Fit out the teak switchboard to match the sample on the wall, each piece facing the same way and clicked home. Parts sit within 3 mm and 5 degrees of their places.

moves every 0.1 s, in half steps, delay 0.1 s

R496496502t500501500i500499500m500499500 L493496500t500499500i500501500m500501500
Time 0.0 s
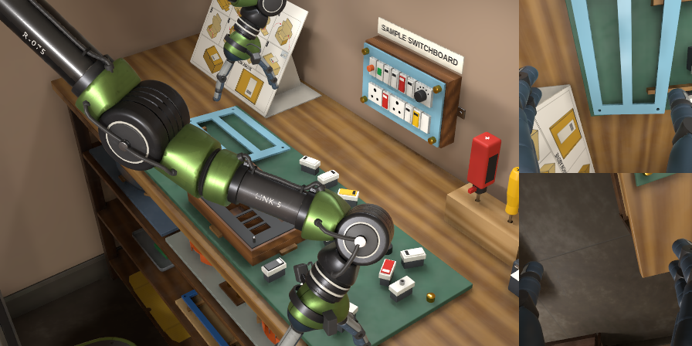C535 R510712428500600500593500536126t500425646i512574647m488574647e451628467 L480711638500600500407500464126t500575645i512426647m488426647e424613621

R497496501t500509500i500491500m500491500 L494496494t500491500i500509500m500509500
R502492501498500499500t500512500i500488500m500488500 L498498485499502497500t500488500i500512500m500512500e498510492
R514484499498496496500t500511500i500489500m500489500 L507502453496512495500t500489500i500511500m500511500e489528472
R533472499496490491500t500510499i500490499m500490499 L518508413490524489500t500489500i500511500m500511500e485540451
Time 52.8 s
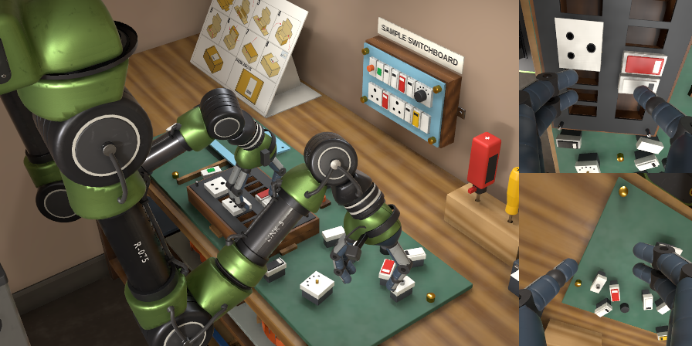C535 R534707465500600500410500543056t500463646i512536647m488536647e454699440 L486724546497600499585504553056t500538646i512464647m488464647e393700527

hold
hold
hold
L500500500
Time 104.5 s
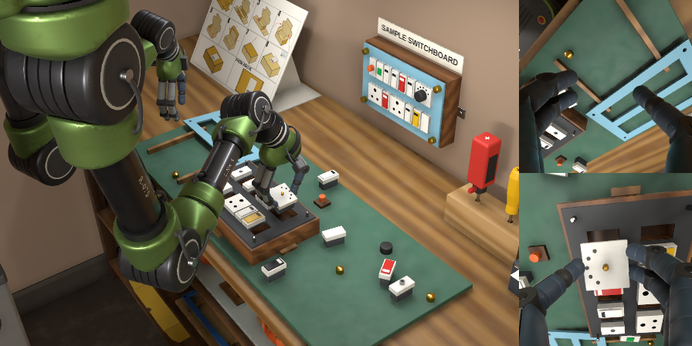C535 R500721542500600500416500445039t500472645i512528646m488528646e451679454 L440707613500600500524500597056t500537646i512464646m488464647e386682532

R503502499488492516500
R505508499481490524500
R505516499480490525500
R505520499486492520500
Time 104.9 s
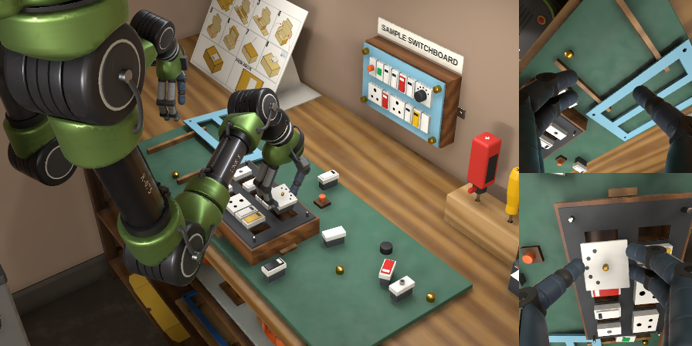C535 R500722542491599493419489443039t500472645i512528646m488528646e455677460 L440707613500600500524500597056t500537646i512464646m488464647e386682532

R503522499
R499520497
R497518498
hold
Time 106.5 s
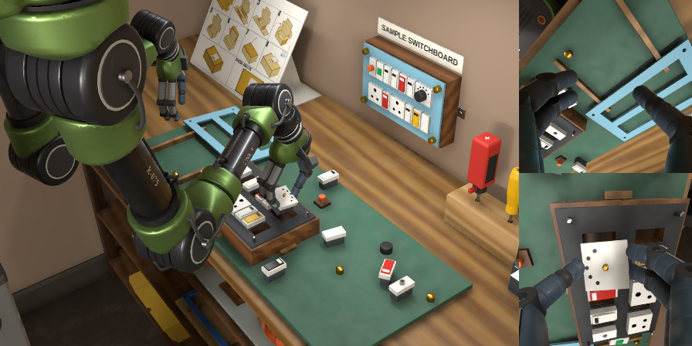C535 R500722543485598488422481441039t500472645i512528646m488528645e457676462 L440707613500600500524500597056t500537646i512464646m488464647e386682532

hold
hold
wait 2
R499498497495502490500
R497498498490502478500
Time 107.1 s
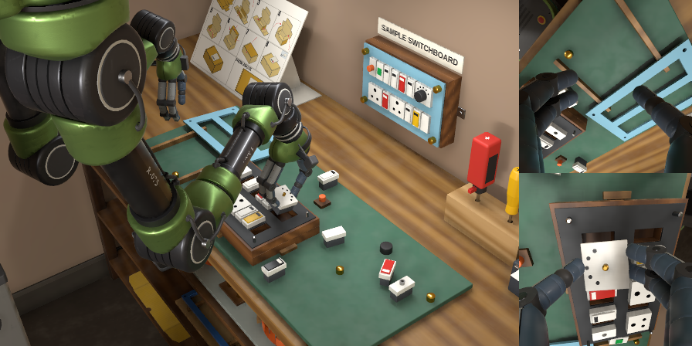C535 R500722542485598488422481441039t500472645i512528646m488528645e456676462 L440707613500600500524500597056t500537646i512464646m488464647e386682532

R496498500486504466500
R494500499483504459500
R496506500481504454500
R496510500482504456500
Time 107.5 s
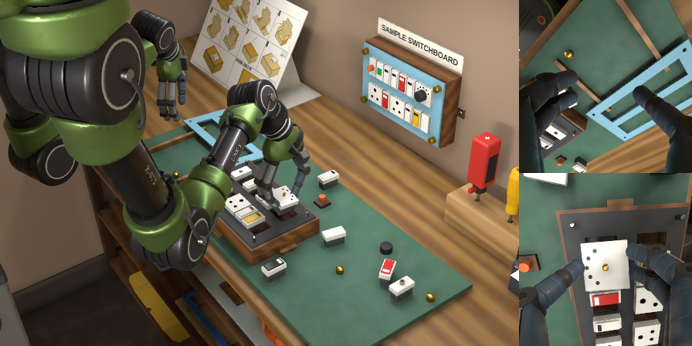C535 R500722542503598480418491444039t500472645i512528646m488528645e453676464 L440707613500600500524500597056t500537646i512464646m488464647e386682531

R496516500487502467500
R497518498
R499520497
R499518497
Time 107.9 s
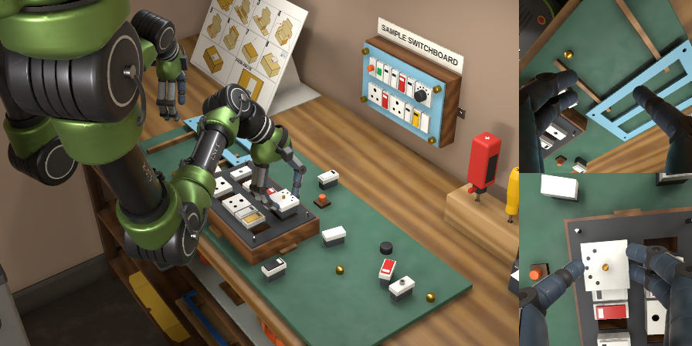C535 R500724542519594473416501445039t500472645i512528646m488528645e451676465 L440707613500600500524500597056t500537646i512464646m488464647e387682532

R499512497
R499506497500500500500
hold
hold
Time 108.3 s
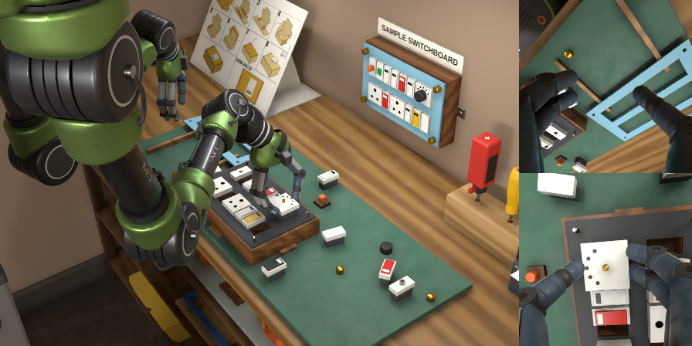C535 R500726542520594473416502445039t500472645i512528646m488528645e451676465 L440707613500600500524500597056t500537646i512464646m488464647e386682532

hold
hold
R499502497t500520494i500482495m500482495
R499506497t500527490i500476493m500477493
R499508497t500528489i500475492m500476492
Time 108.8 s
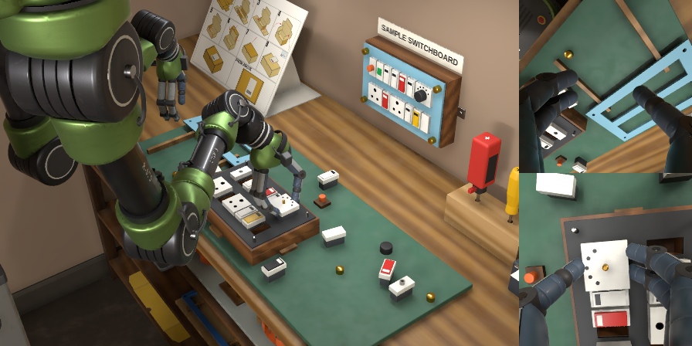C535 R500727542520594473416501445039t500472645i512528646m488528645e451676465 L440707613500600500524500597056t500537646i512464646m488464647e386682532

R499508497t500522493i500481495m500482495
R499506497t500507499i500494499m500494499
R499504497t500499500i500501500m500501500
Rt500498500i500502500m500502500
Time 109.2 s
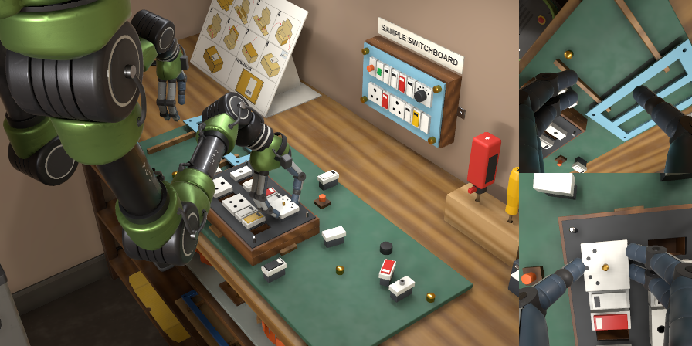C535 R500728542520594473416501445040t500471645i512528646m488528646e451676465 L440707613500600500524500597056t500537646i512464646m488464647e386682532

R500498496t500497500i500503500m500503500
R500478496t500496500i500504500m500504500
R499456495502500501500t500494500i500505500m500507500
R485450486513500513500m500504500
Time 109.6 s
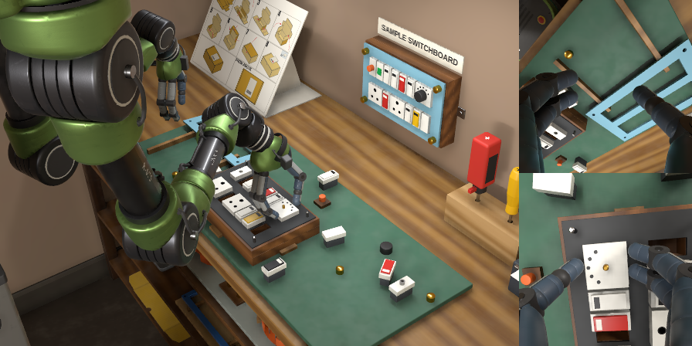C535 R500727542520594473416502445047t500467645i512532646m488532646e451676464 L440707613500600500524500597056t500537646i512464646m488464647e387682532

R471458475528500524500m500503500
R460476466539502535500m500501501
R458488465541502536500
R469508474530500527500
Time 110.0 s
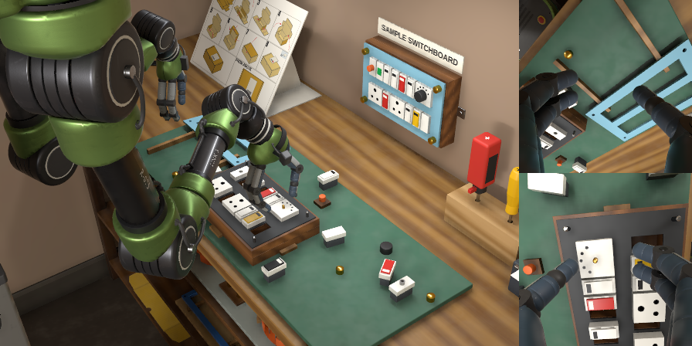C535 R496721540510598484416499446055t500463645i512535646m488536646e450679457 L440707613500600500524500597056t500537646i512464646m488464647e386682532

R483524485517500515500i500501500
R493540496
R498544499
R498532499
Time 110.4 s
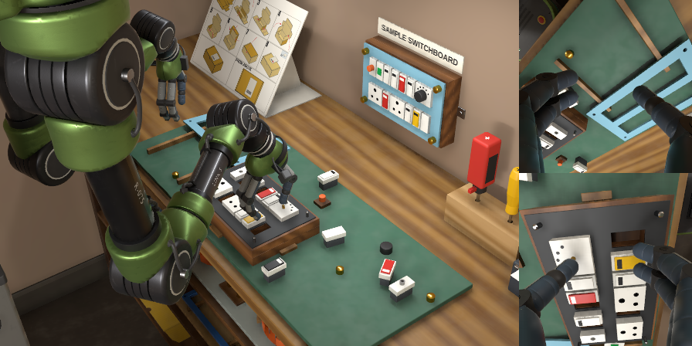C535 R492725537498600498416497446055t500463645i512536646m488536647e448680449 L440707612500600500524500597056t500537646i512464646m488464647e387682532

Rt500499501
R497522493t500498502
hold
Rt500497502
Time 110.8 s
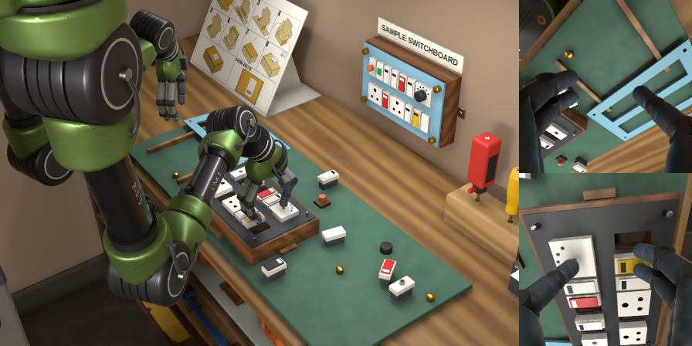C535 R492726538500600500416499446054t500464644i512536646m488536647e448681448 L440707612500600500524500597056t500537646i512464646m488464647e387682532

Rt500497503
Rt500496503
Rt500495503
R494512494t500494502
R494496494t500493502
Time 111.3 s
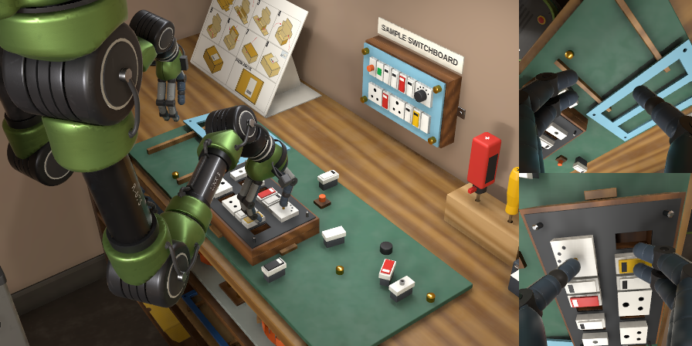C535 R493725538500600500416500446053t500465645i512536646m488536647e448681448 L440707612500600500524500597056t500537646i512464646m488464647e387682532

R508486491496502507500
R532486489497506505500
R568488480499514502500
R605492472501520498500t500501499
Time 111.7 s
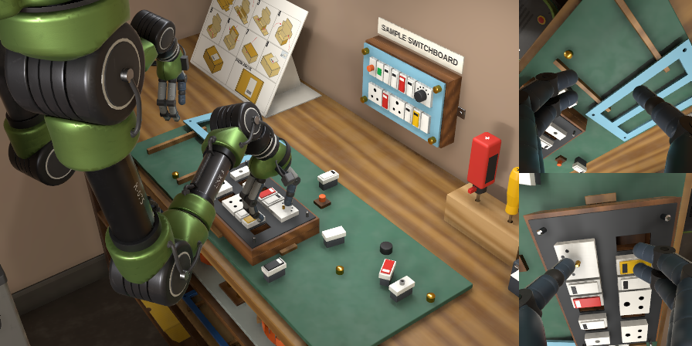C535 R495724537498600499415497447059t500459647i512536646m488536647e448681449 L440707613500600500524500597056t500537646i512464646m488464647e387682532

R632498463502526497500t500503498
R643506460500528496500
R626514466500524496500t500502499
R592524476500518496500
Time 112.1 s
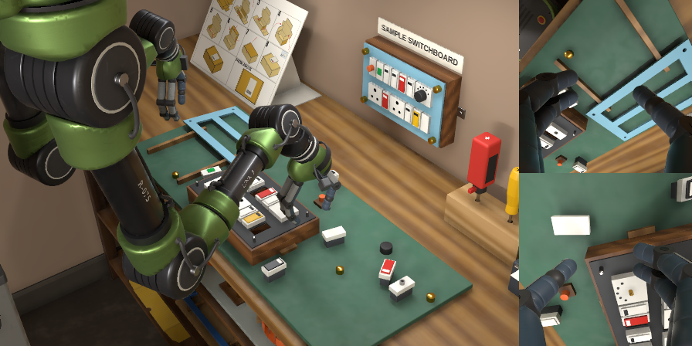C535 R518725531499600499408498461057t500462645i512536646m488536647e455679453 L440707613500600500524500597056t500537646i512464646m488464647e386682532

R553524485
R522518490
R508506495501502498500
hold
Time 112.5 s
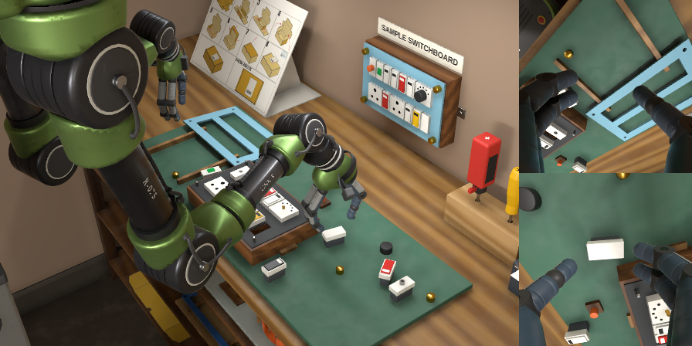C535 R525728529500600500406500465056t500462645i512536646m488536647e457679454 L440707613500600500524500597056t500537646i512464646m488464647e386682531

hold
hold
R498508499
R498516499501502498500
R497532498
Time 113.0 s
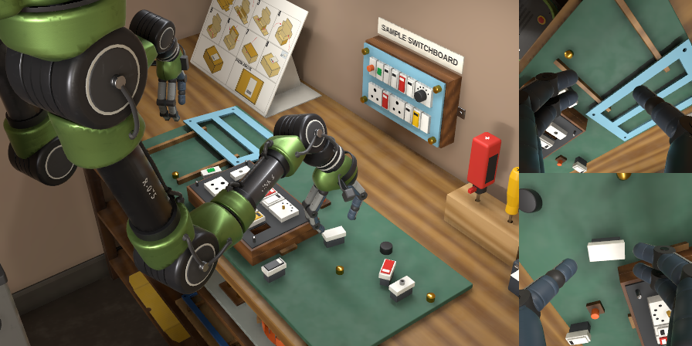C535 R526728529500600500406500466056t500462645i512536646m488536647e457679454 L440707613500600500524500597056t500537646i512464646m488464647e386682532

R498542499
R498538499
R498526499t500504500i500496500m500496500
R498512499t500505500i500495500m500495500
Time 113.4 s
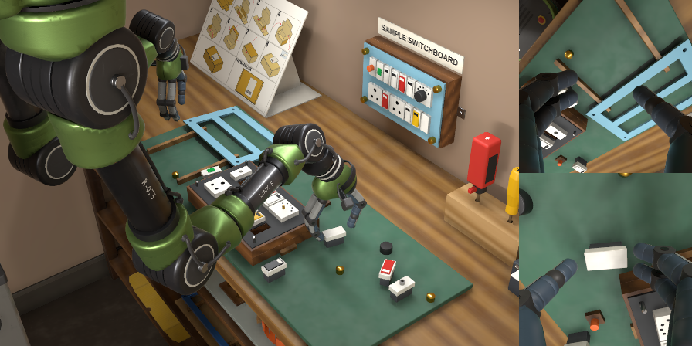C535 R525735529500600500406500467056t500462645i512536646m488536647e457679454 L440707613500600500524500597056t500537646i512464646m488464647e386682532

R498506499t500505500m500495500
Rt500505500i500495500m500495500
Rt500505500i500495500m500495500
Rt500505500m500495500
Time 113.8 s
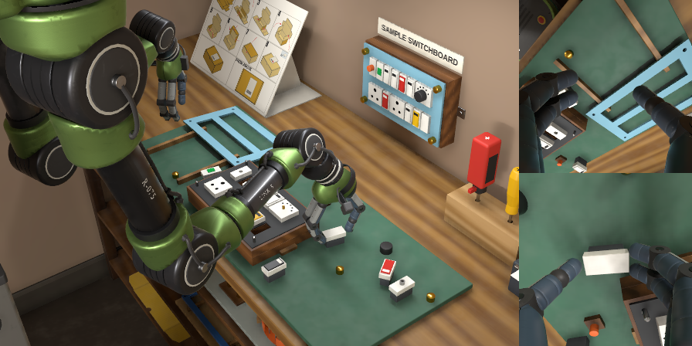C535 R525736529501600500406501467046t500467645i512531646m488531647e457679454 L440707613500600500524500597056t500537646i512464646m488464647e386682532

Rt500500501i500495500m500495500
Rt500506499m500495499
Rt500514496i500491498m500491497
R499490497t500520493i500488496m500487496
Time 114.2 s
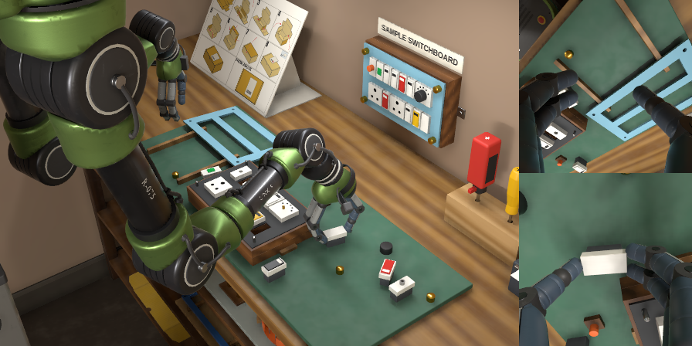C535 R525736529501600500406501467042t500469646i512528647m488528647e457679454 L440707613500600500524500597056t500537646i512464646m488464647e386682532

R499474497i500487496
R489446498500498500500t500518494i500485496m500484496
R474414501500496500500t500517495
R439404501500490500500
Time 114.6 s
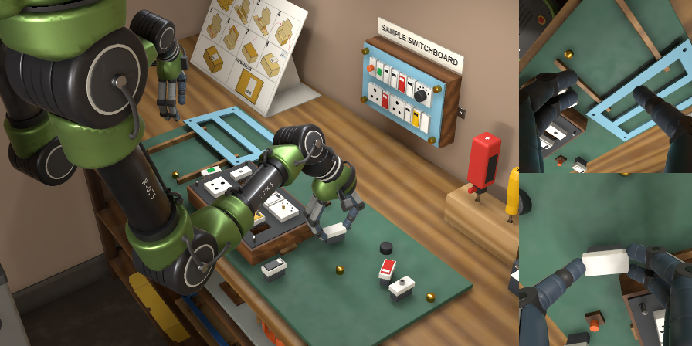C535 R525731529501600500406501466039t500472644i512528646m488528646e456679453 L440707613500600500524500597056t500537646i512464646m488464647e386682532

R398418502499482502500
R363448502499476502500
R345474502499472502500
R350496501499474502500
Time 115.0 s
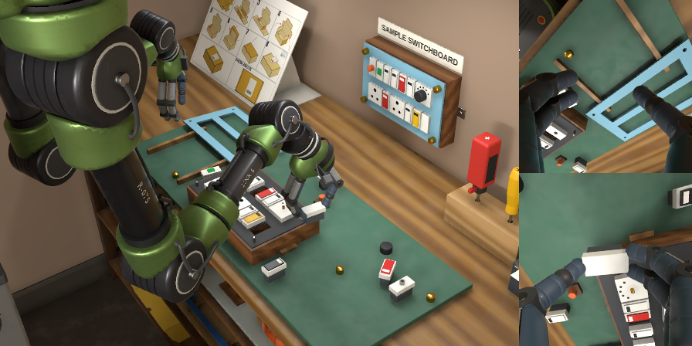C535 R508719530501600500410501457039t500472644i512528646m488528646e450681447 L440707613500600500524500597056t500537646i512464646m488464647e386682531

R373514501499478502500
R410520502501484503500
R449518500
hold
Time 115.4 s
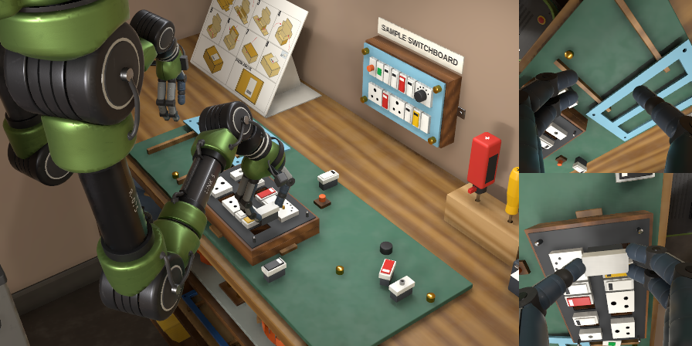C535 R490720530501600500415500447039t500472644i512528646m488528646e445682442 L440707613500600500524500597056t500537646i512464646m488464647e387682532

hold
R498500499500500500500
hold
hold
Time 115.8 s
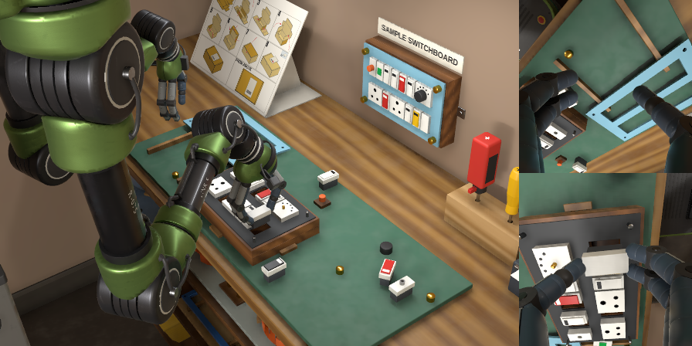C535 R487721530500600500416500446039t500472644i512528646m488528646e445682441 L440707613500600500524500597056t500537646i512464646m488464647e387682532

hold
R499500497
R501504498497500501500
R501510498
R501516498496502500500
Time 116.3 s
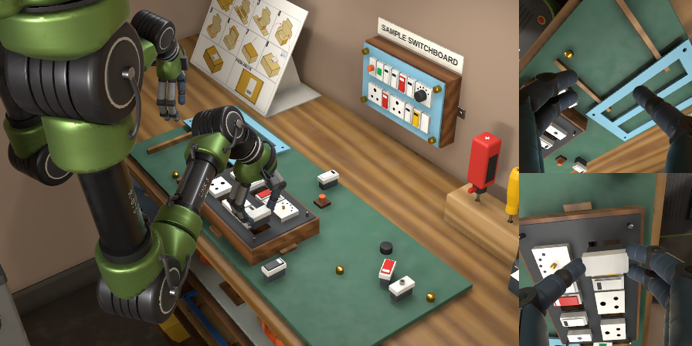C535 R487722531500600499416499446039t500472644i512528646m488528646e445682441 L440707613500600500524500597056t500537646i512464646m488464647e387682532

R501520498
R498522499
R498516499
R498512496
